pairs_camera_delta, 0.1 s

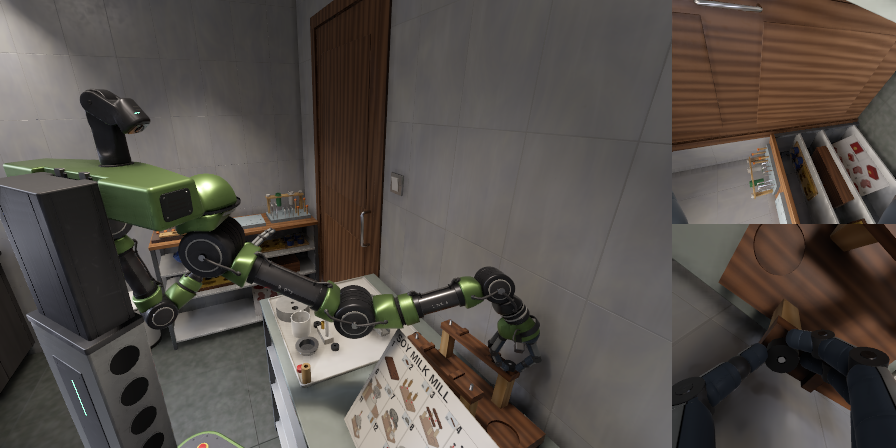R 448 363 811, 2 94 35, -93 -11 34, 21, tips 0 -22 143, 12 10 143, -12 20 146. L -297 127 1394, 67 6 74, -25 96 15, 126, tips 0 103 127, 12 -102 129, -12 -102 129. Base. Camera 805, -1 -93 -36

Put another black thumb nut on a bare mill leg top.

R: position x=-1 y=+0 z=+1 rotation rx=+0.2 ry=+0.2 rz=+0.2 grip=+2 thumb thumb_x=+0 thumb_y=+3 thumb_z=+0 index index_x=+0 index_y=+4 index_z=+2 middle middle_x=+0 middle_y=-5 middle_z=+0 | L: position x=+0 y=+0 z=+0 rotation rx=+0.0 ry=+0.0 rz=-0.1 thumb thumb_x=+0 thumb_y=+0 thumb_z=+0 index index_x=+0 index_y=+0 index_z=+0 middle middle_x=+0 middle_y=+0 middle_z=+0 | base forward=+0 left=+0 turn_left=+0.0
